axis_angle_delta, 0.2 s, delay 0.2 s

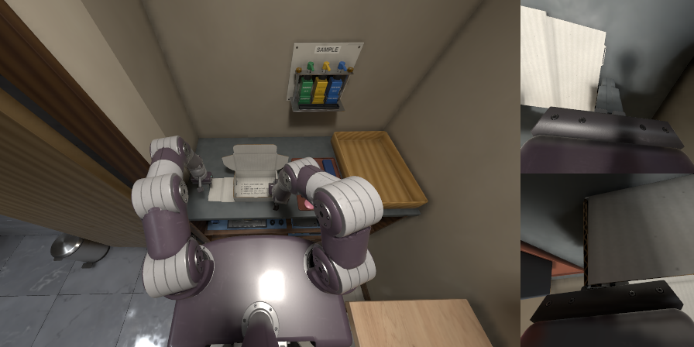R 486 -102 884, 68 -3 -74, 1 100 -3, 14. L 487 283 862, -1 0 -100, 1 100 0, 0. Base. Camera 12 0 1707, 55 -1 -83, -2 -100 0

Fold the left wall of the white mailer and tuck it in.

right position: 0.0 -0.1 -0.4; rotation: -0.56 -0.82 0.14 1.1; gripper: 0.9
left position: 0.4 -1.3 0.5; rotation: 0.41 0.09 -0.91 0.9
base: 0.0 0.0 0.0
